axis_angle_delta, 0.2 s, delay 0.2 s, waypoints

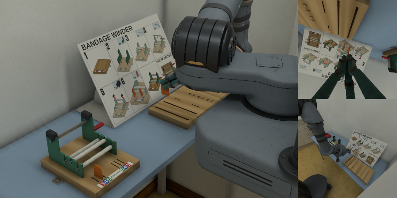R 525 -253 144, 79 0 -61, -53 50 -69, 6. Base. Camera -183 723 766, 54 -68 -49, -78 -62 0

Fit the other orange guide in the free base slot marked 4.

position: -3.0 15.2 0.0; rotation: 0.13 -0.98 0.16 2.0; gripper: 0.0
base: 0.0 0.0 0.0
